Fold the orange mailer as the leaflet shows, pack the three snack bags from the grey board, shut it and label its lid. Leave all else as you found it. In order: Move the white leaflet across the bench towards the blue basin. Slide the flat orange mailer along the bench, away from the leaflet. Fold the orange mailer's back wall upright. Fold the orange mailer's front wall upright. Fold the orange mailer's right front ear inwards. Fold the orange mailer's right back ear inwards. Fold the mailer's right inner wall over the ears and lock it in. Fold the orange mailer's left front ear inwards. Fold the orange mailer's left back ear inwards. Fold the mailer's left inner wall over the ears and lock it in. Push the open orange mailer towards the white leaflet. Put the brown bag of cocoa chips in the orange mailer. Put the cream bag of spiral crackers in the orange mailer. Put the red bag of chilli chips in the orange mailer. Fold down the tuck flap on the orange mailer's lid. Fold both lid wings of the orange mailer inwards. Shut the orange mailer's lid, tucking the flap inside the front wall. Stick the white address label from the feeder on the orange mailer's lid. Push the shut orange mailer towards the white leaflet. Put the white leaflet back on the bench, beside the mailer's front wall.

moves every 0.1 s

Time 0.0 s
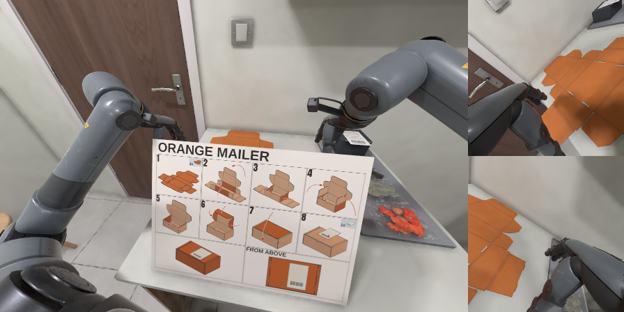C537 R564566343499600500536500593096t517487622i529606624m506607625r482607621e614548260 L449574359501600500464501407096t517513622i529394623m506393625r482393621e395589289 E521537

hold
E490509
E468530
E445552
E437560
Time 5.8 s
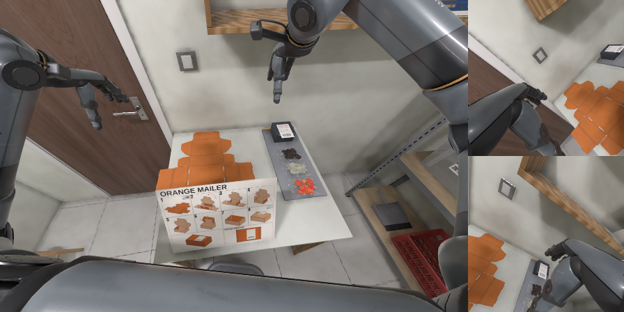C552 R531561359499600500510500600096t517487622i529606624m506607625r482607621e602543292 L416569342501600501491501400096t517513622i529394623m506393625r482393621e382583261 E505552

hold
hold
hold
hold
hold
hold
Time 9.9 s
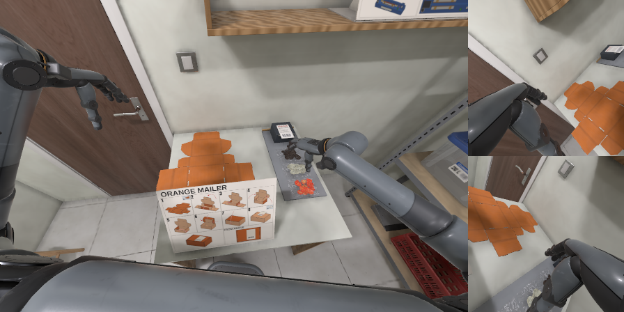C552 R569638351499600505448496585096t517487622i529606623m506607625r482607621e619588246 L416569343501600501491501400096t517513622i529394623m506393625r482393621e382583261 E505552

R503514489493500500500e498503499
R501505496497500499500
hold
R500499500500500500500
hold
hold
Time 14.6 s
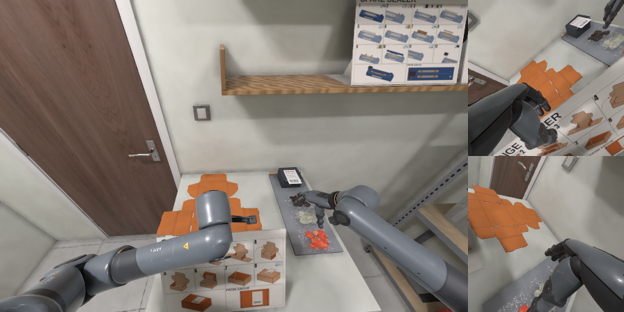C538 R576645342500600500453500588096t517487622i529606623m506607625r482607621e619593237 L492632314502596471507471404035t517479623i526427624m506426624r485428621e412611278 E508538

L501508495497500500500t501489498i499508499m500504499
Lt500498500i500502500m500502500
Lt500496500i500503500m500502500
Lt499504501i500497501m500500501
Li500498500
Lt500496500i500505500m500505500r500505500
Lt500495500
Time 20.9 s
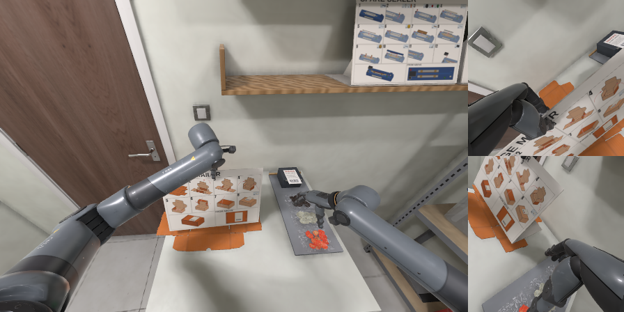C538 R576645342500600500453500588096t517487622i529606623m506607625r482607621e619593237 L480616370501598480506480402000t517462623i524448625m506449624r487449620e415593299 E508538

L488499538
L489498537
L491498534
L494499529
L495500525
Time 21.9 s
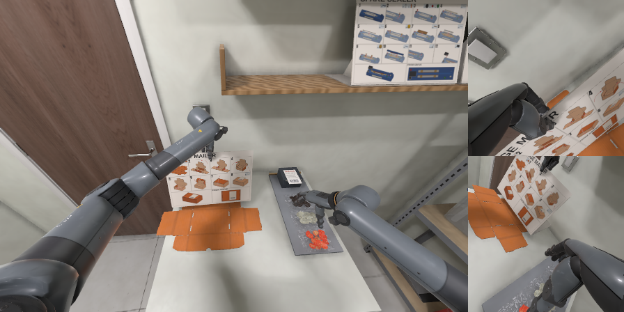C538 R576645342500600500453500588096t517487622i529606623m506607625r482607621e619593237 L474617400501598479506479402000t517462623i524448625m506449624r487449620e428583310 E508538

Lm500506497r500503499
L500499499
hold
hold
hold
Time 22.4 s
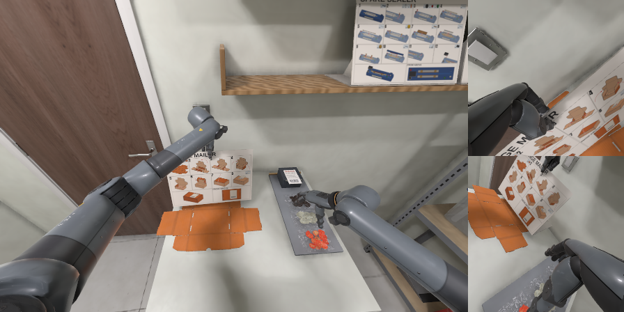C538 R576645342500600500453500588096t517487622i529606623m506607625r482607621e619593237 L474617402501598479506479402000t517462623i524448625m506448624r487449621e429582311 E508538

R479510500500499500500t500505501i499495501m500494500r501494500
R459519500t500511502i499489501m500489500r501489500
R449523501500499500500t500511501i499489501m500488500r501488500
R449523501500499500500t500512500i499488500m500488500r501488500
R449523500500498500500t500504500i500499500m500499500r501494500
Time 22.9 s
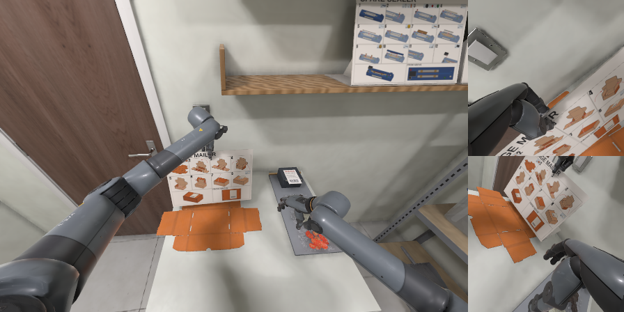C538 R556655343500600500451500587076t517500624i528592625m506593625r483593621e610604242 L474617401501598479506479402000t517462623i524448625m506448624r487449621e429582311 E508538

R451523500t500510501i500494500m500497500r501494500
R451523500500499500500t500504500i500498500m500498500r500498500
R451522500501498500500t500504500i500496500m500495500r500497500
R450523501i500497500m500495500
R451522502t500508500i500494500m500497500
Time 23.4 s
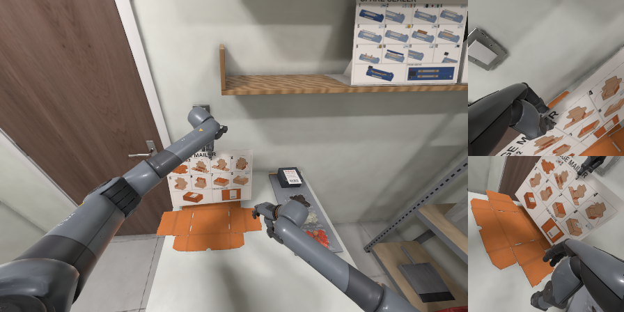C538 R530667343500600500449500586064t517507624i527587625m506588625r484587621e594615250 L474617401501598480506479402000t517462623i524448625m506448624r487449621e429582311 E508538

R450520505500499500500t499500500i500499500
R451519508t500506500i500497500m500497500
R451518512t500496500i500502500m500499500
R451517514500500500500
R450515516500501500500
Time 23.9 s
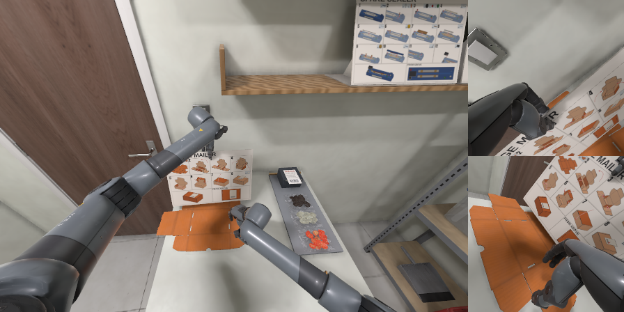C538 R503678349500600499448501586060t517509624i527585625m506586625r484587621e573620260 L474617401501598480506480402000t517462623i524448625m506448624r487449621e429582311 E508538

R451515517
R451515517
R454514515500500500500e455484524
R472508509e472486517
R492502504e492494506
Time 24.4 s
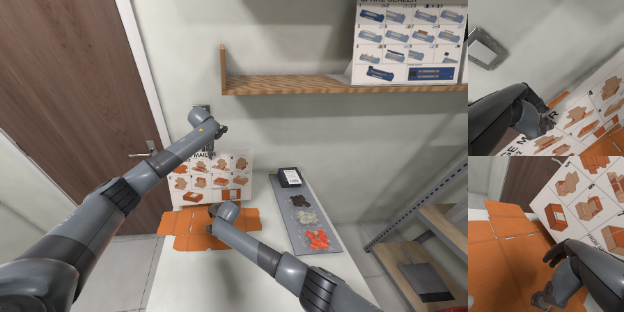C538 R480685357501600498449503586062t517507624i527586625m506586625r484587621e550615272 L474617401501598480506479402000t517462623i524448625m506448624r487449621e429582310 E508538

hold
hold
hold
hold
R499509500e498498503 Lt506467483m500505498r500504498
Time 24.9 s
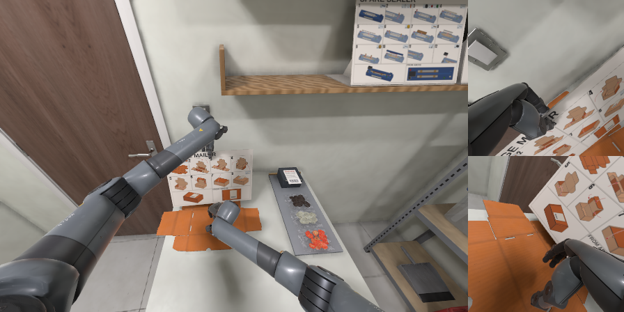C538 R480685357501600498449502586062t517507624i527586625m506586625r484587621e550615272 L474617401501598479506479402000t517462623i524448625m506448624r487449621e429582311 E508538

R500518500e496496506
R501518500e496495505
R501512499e497496504
R500508499e497497503
R500506500e498497503
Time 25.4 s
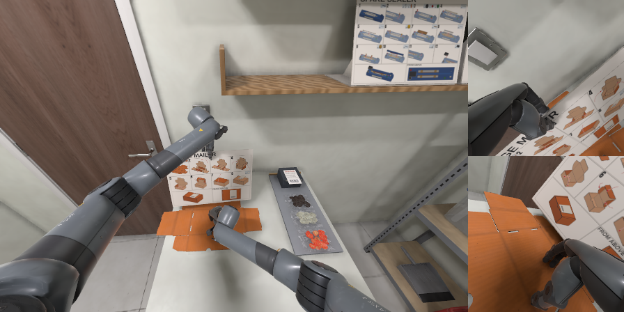C538 R480693357501600498449502586062t517507624i527586625m506586625r484587621e548612274 L474617401501598480506479402000t517462623i524448625m506448624r487449621e429582311 E508538

R500504500
hold
R501503499
hold
R501503498m500502501
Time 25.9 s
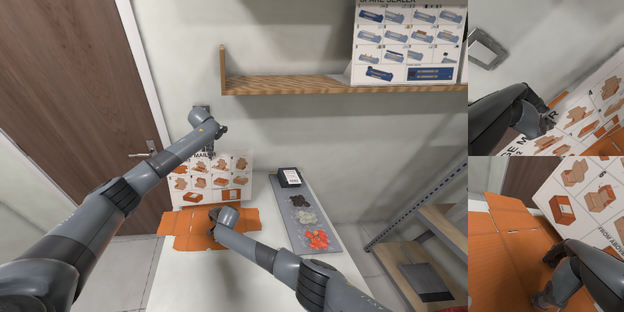C538 R480693358500600499449501586062t517507624i527586625m506585624r484587621e548612275 L474617402501598480506479402000t517462623i524448625m506448624r487449621e429582311 E508538

R503503494
R504503488
R505503483
R507503481
R509503477m500497500
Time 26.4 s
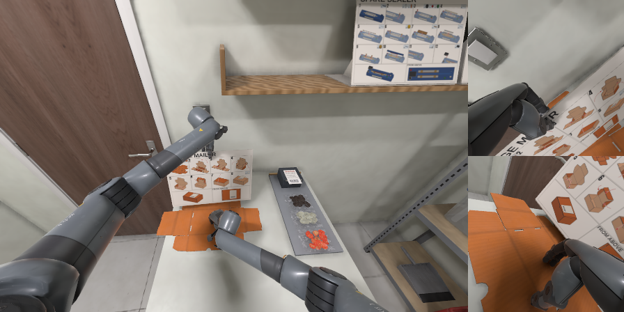C538 R481693352500600500449500586065t517507624i527586625m506590625r484587621e554616271 L474617401501598479506479402000t517462623i524448625m506448624r487449621e429582311 E508538

R510503473m500496500
R511503470m500495500
R512503468
R512503466m500496500e524508481
R512503466m500496500
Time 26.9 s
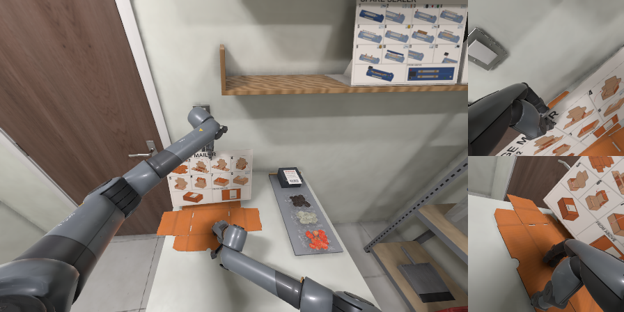C538 R486693337500600500449500586063t517507624i527586625m506587625r484587621e566621261 L474617402501598479506479402000t517462623i524448625m506448624r487449621e429582311 E508538

R512502466
R512502466
R512502466
R512502466
R512502467
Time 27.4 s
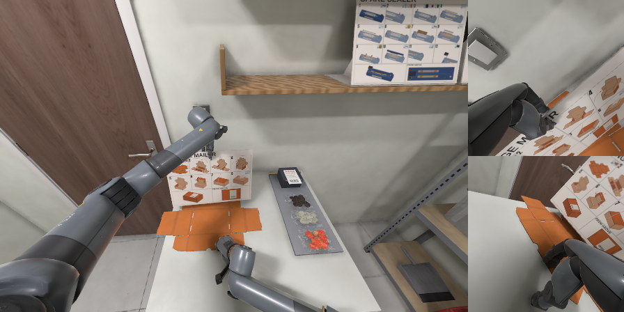C538 R492693319500600499449501586062t517507624i527586625m506585624r484587621e576624248 L474617401501598479506479402000t517462623i524448625m506448624r487449621e429582311 E508538

R512502467m500499500
R511500468m500502500
R511500467e517498479
R510500467500499500500m500502500e516497479
R510500468
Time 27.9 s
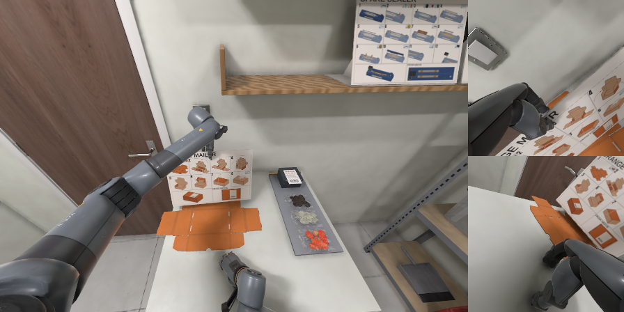C538 R498694302501600499448501586063t517507624i527586625m506586625r484587621e584624235 L474617401501598479506479402000t517462623i524448625m506448624r487449621e429582311 E508538

R509499471
R509500474
R507500478
R506500481
R506500484
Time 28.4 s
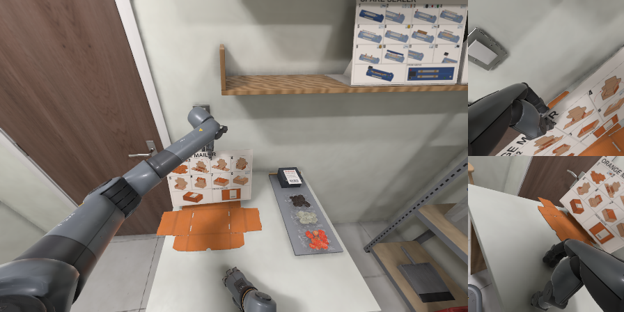C538 R502694289501600499448501585063t517507624i527586625m506586624r484587621e589622224 L474617401501598479506479402000t517462623i524448625m506448624r487449621e429582311 E508538

R505500486
R503500491
hold
hold
Lt505467483i498522490r500503499
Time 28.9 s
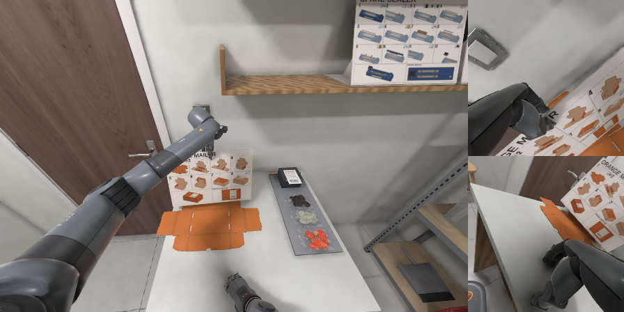C538 R503694285501600499448502585063t517507624i527586625m506586624r484587621e591622221 L474617401501598479506479402000t517462623i524448625m506448624r487449621e429582311 E508538

R500499501
R502491504
R504481509
R506477512e511494513
R506478511e510494513
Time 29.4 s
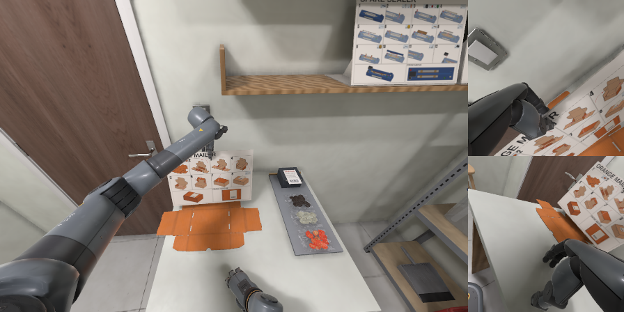C538 R505687288501600499448501585063t517507624i527586625m506586624r484587621e594620224 L474617402501598480506480402000t517462623i524449625m506448624r487449621e429582311 E508538

R503486506
hold
hold
hold
Rt500499500i500502500m500501500
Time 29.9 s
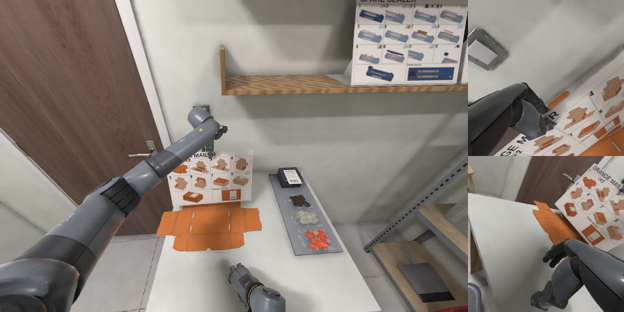C538 R506684290501600499448502585063t517507624i527586625m506586624r484587621e595619226 L474617402501598480506479402000t517462623i524449625m506448624r487449621e429582311 E508538

Rt500489499i501514497m500508499r500503500
Rt499472495i503526492m500520496r499514498
Rt500463487i504535486m500531491r497528493
Rt501470485i503529484m500535484r496537485
Rt501482487r497526487
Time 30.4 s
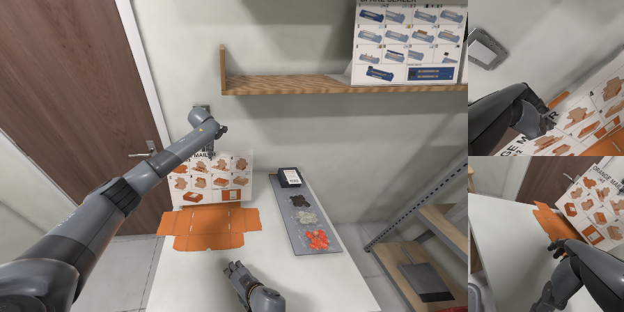C538 R506684290501600499448502585096t517470613i531623612m506618616r481615614e595619226 L474617401501598479506479402000t517462623i524449625m506448624r487449621e429582311 E508538

Rm500513492
Rr499506495
R500500500i500501500
hold
R503500512500502500500t500501500i500500501m500499500r500499501 L499498502
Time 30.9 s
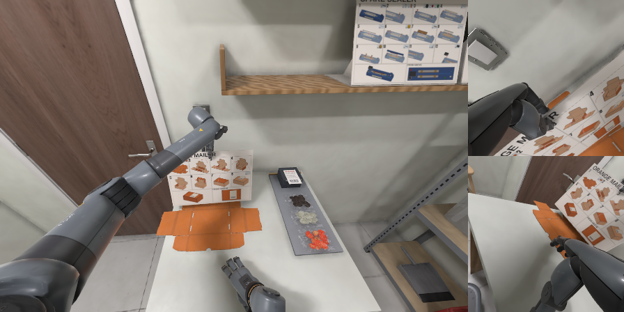C538 R505684290501600499448502585096t517464607i532630606m506631608r480630604e595619226 L474617401501598479506479402000t517462623i524449625m506448624r487449621e429582311 E508538

R508500532500506500500t500503502i500497502m500498501 L497497506
R512501547500509500500t500501500i500499500m500499500 L496497509
R513501552500510500500t499504503i500497502m500498502 L495497510
R513501551500510500500t500500499i500500501m500499501e492501526 L494497510
R513500551501510500500 L494496510
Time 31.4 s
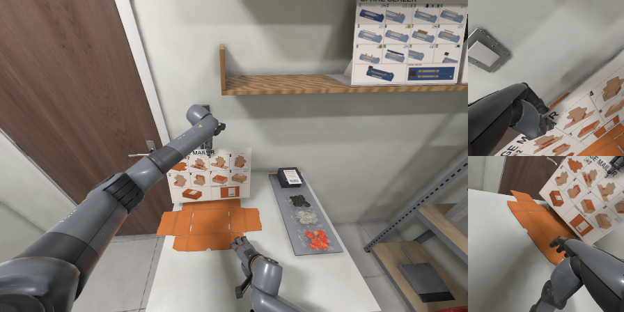C538 R511684312500600498462502592096t517467609i532627608m506629609r480629605e591621236 L472617406501598479506479402000t517462623i524449625m506448624r487449621e431580312 E508538

R513500550501509500500t500498499 L495496509
R513500550501509500500 L496496508
R513500551501510500500 L497496507
R513500551501510500500 L498498504
R512503550501509500500e484496530
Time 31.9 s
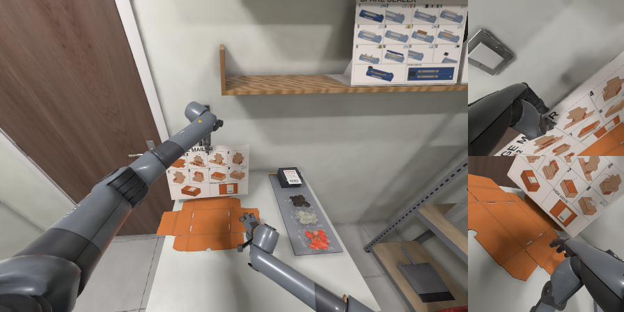C538 R518685340500600499479501598096t517465608i532628608m506629609r480629605e583621251 L470616410501598479506479402000t517462623i524449625m506448624r487449621e434577314 E508538

R509506549501508500500e481494532
R505511548501507500500e474493532
R500519547501506500500
R498518535
R498509516
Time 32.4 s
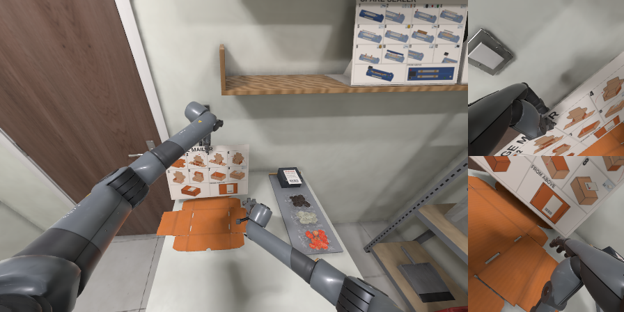C538 R521692365500600498490501599096t517465608i532628608m506629609r480629605e569617268 L470616410501598479506479402000t517462623i524449625m506448624r487449621e434577314 E508538

hold
hold
hold
hold
R500503500t500502501i500497502m500498502r500498502
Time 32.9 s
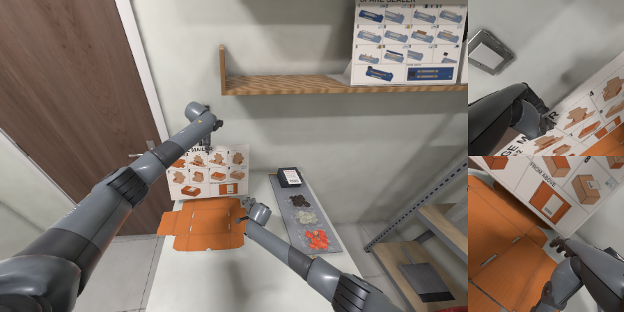C538 R521692366500600500490500599096t517465608i532628608m506629609r480629605e568616268 L470615410501598480506479402000t517462623i524449625m506448624r487449621e434577314 E508538

R500506500t500501501m500500501r500497503
R500506499t500506504i500495503m500498501
R501506499t500501500i500499500m500499500
R501506499t500505503i500497502m500497502
R501506500t500500499i500501500m500499502
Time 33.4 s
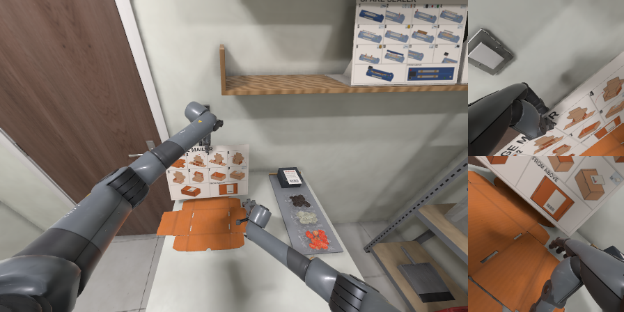C538 R521696366500600499490501599096t517468610i531624611m506626611r480626608e566617268 L470616410501598479506479402000t517462623i524449625m506448624r487449621e434577314 E508538

R500503500m500500501
Rt500498499i500502499
Lt506467483i498520490m500505498r500505498
hold
hold
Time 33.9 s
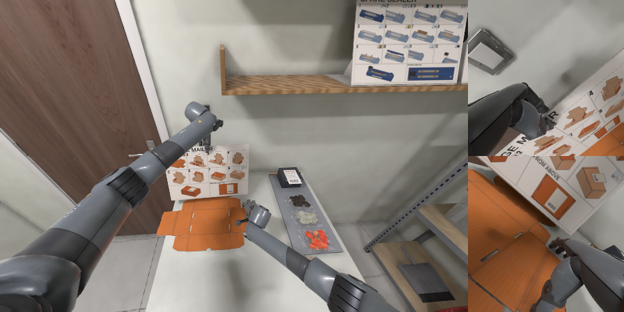C538 R521697366500600500490500599096t517468610i531625611m506626612r480626608e566617268 L470616410501598479506479402000t517462623i524448625m506448625r487449621e434577314 E508538

hold
R500503500
R500506500501498500500
R501505501501496500500
R503503500500494500500
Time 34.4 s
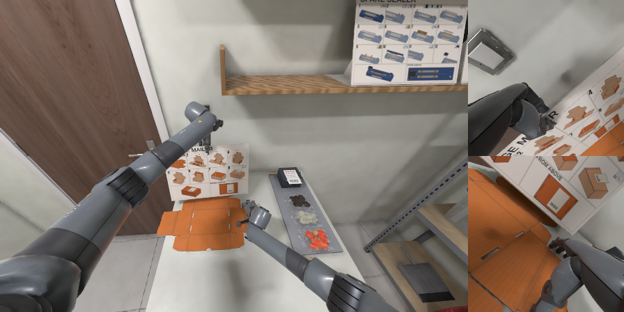C538 R521698366500600501487499599096t517467609i531625611m506627611r480626608e565617269 L470615410501598480506479402000t517462623i524448625m506448625r487449621e434577314 E508538

R504502500499493500500m500498501
R504502500499493500500
R505503500499493500500t499501500
R504503500499493500500t499501501m500498502
R504502500499493500500t499502501
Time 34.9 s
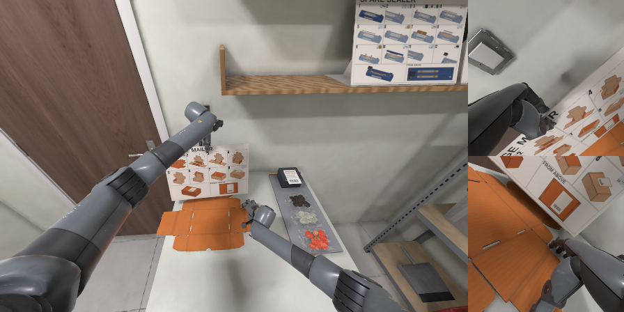C538 R523698367500600501475499597096t517467609i531625610m506627611r480626608e569615270 L470615410501598480506479402000t517462623i524448625m506448625r487449621e434577314 E508538

R504502500499493500500 L500499500
R504503500499493500500m500497502
R504503499499493500500
R504503495
R504503490
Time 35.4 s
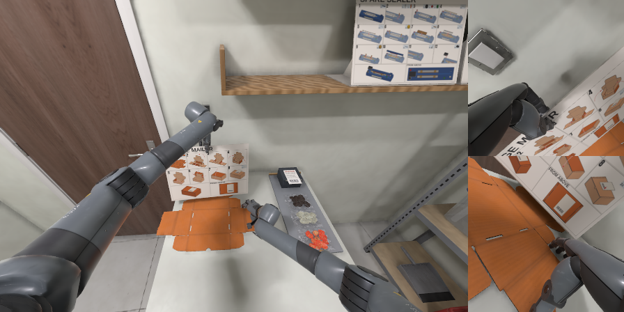C538 R525698367499600502465498594096t517468609i531626610m506627612r480626608e572613271 L470616410501598479506479402000t517462623i524448625m506448625r487449621e434577314 E508538

R505503487t500501501i500499501
R506503486i500498501m500496502
R505503486m500496501
R505503487
R505503487t501500500i500498501
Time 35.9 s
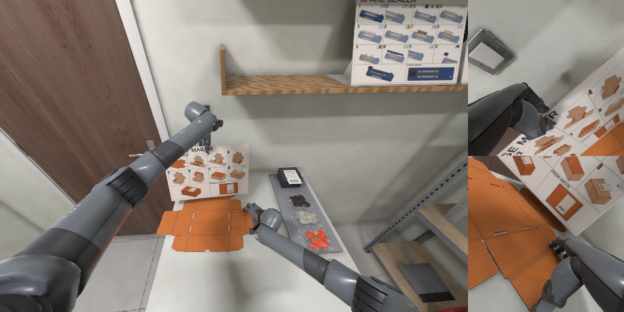C538 R526698361499600501464498593096t516468610i531625610m506626612r480626608e578615266 L470615410501598479506479402000t517462623i524448625m506448625r487449621e434577314 E508538

R505503488
R504503492
hold
hold
hold
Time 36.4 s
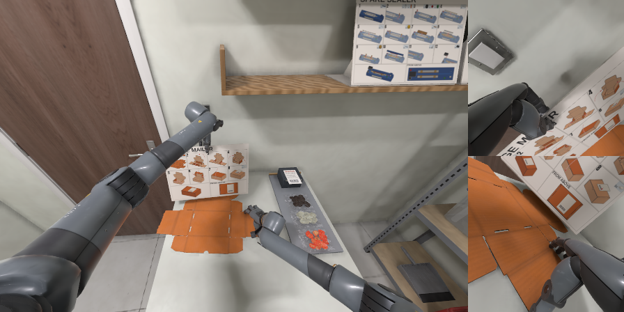C538 R527698358499600501464498593096t517468610i531625610m506626612r480626608e580616264 L470615410501598479506479402000t517462623i524448625m506448625r487449621e434577314 E508538

R501499500e504496504
R501495501499501499500m500498502e504496505
R499494503499503499500
R496495502500506498500i500501500m500501500
R495497501501508498500m500502499
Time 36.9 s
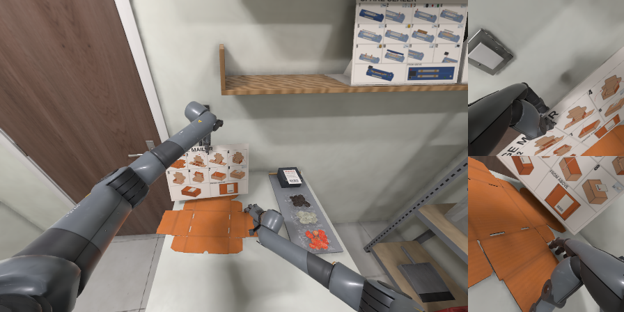C538 R526696359501600501468500595096t517468610i531624611m506624613r480626608e579615264 L470615410501598479506479402000t517462623i524448625m506448625r487449621e434577314 E508538

R494499501501509497500
R494500501501510497500
R494500501501510497500m500501499
R494501501501509497500
R494501501501508497500
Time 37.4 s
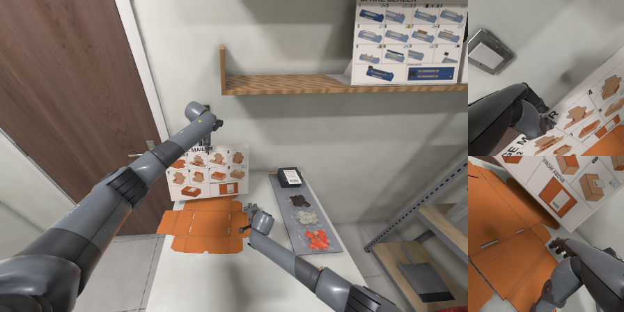C538 R524696359506600501486499599096t517468610i531625611m506626612r480626608e571619263 L470615410501598479506479402000t517462623i524448625m506448625r487449621e434577314 E508538

R495502501501507498500
R496503500501505499500
R499506499
R500507499
hold
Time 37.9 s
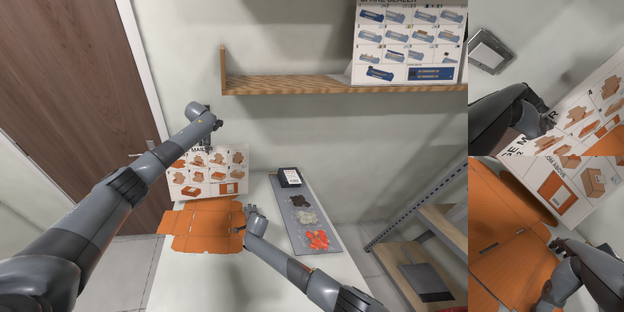C538 R522698360508600502493499600096t517468609i531625611m506626611r480626608e567620264 L470615410501598479506479402000t517462623i524448625m506448625r487449621e434577314 E508538

hold
hold
R502503499500498500500m500499501
R503503499500496500500
R504503499500494500500
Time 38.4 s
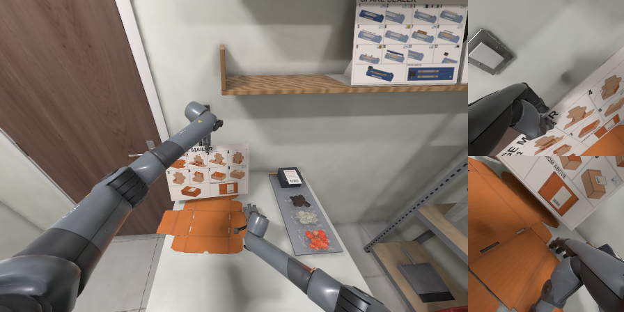C538 R522698360508600502491498600096t518467609i531625611m506627611r480626608e568619264 L470615410501598479506479402000t517462623i524448625m506448625r487449621e434577314 E508538

R504503499500493500500t499501501i500499500
R504503500500493500500
R505503500500494499500
R505503499500494499500
R504503499499494500500t499502502m500499501
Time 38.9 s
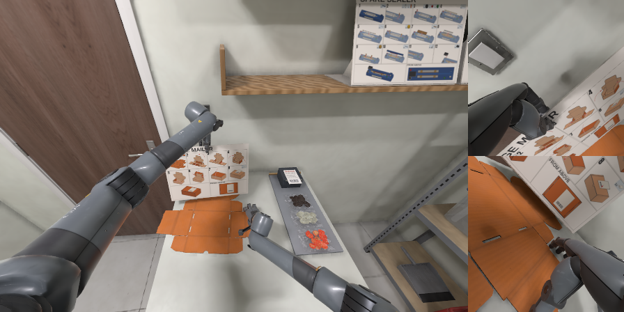C538 R524698360508600504480498598096t517466609i531625610m506627612r480626608e571618264 L470615410501598479506479402000t517462623i524448625m506448625r487449621e434577314 E508538

R504503499499493500500t499503502
R504503499500493500500m500498501
R503503495t499503502
R502503491499497500500
R502503489t499503502m500498501
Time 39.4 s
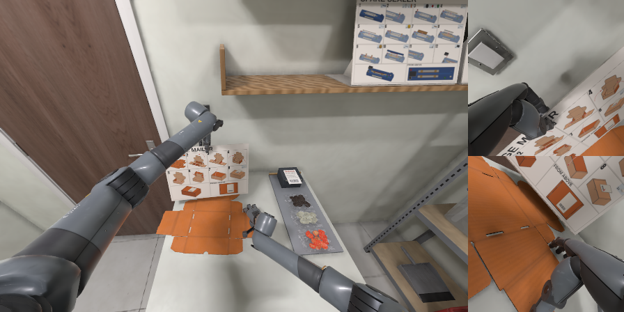C538 R525698359508600504472499596096t516467609i531626610m506627612r480626608e575618264 L470615410501598479506479402000t517462623i524448625m506448625r487449621e434577314 E508538

R501504487500498500500
R501504487500498500500i500497502
R502503488
R502504488499498500500t501502502
R501504489
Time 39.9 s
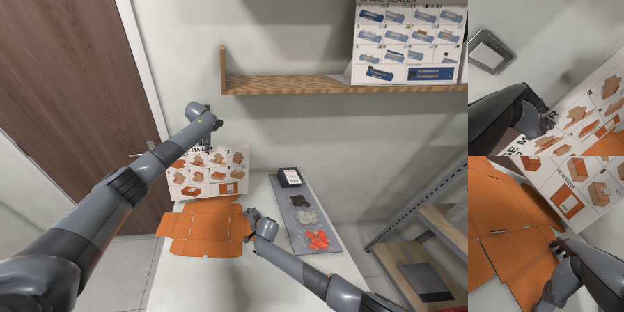C538 R525698354508600504469498595096t515469610i531626610m506625612r480626608e578619260 L470615410501598479506479402000t517462623i524448625m506448625r487449621e434577314 E508538

R501504491t502501501i500496503
hold
Ri499495503
hold
R501503498t501501503i499494504m500497502r500497502
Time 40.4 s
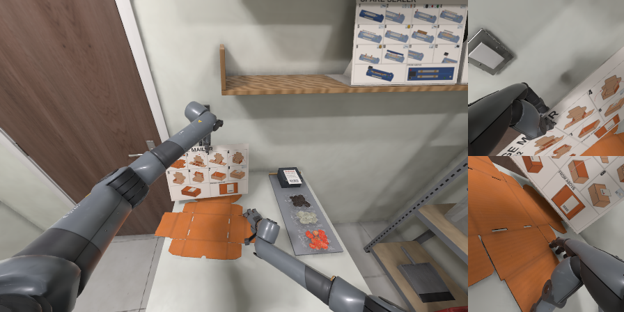C538 R525697353507600504469498595096t516469610i531626610m506625612r480626608e579619259 L470615410501598479506479402000t517462623i524448625m506448625r487449621e434577314 E508538

R501499498t501507506i499490507m500492506r501492506
R501495499t501513508i499487509m500488508r501488509
R501493502500499499500t501509506i498487509m500488508r501489508
R501493504500497499500t500497498i499487508m500488507r501488507
R501495506500496499500i499488506m500490504r501489504
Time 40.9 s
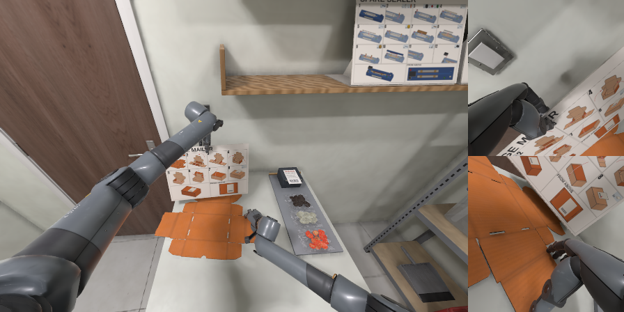C538 R526694353508600504467499594096t517476616i530612620m506611622r482611619e580618260 L470615410501598479506479402000t517462623i524448625m506448625r487449621e434577314 E508538

R502496508500496499500t499506503i500493502m500498500r500495502e504492511
R502497508500495499500t500523510i499489503m500496500
R501497508500495498500t500534511i499484503m500492501r500499500
R500497508500495498500t501531505i499483504m500488502r500498500
R501497508500496499500t501522502i499488503
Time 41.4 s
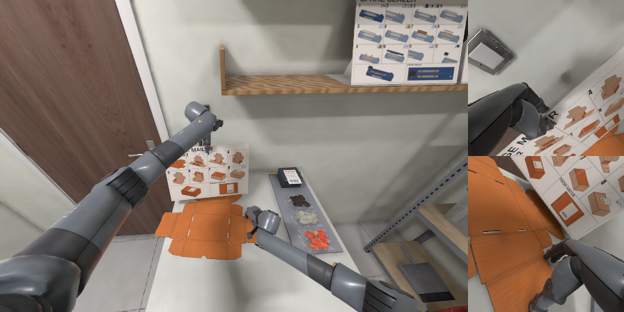C538 R526693358510599505459499591076t517503625i528593626m506599625r482605621e581614265 L470615410501598479506479402000t517462623i524448625m506448625r487449621e434577314 E508538

R501497507499496499500t500487498i501509499m500505500
R501497508499495498500i501514497
R501496508500495498500t500482497i501514496
R501496507500496499500i500504499
R501498504500497500500
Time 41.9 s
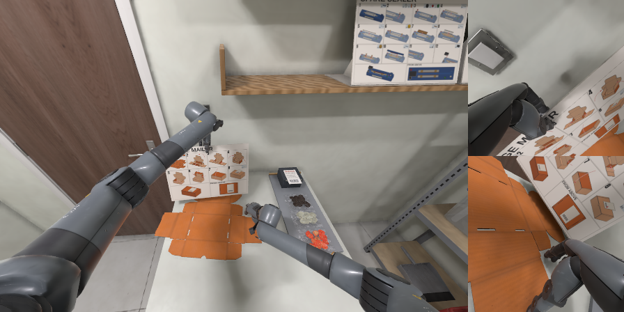C538 R527691362513599505451501587096t517490623i529601625m506604625r482604621e581611270 L470616410501598479506479402000t517462623i524448625m506448625r487449621e434577314 E508538

R500499502
hold
hold
R500503499
R499507498
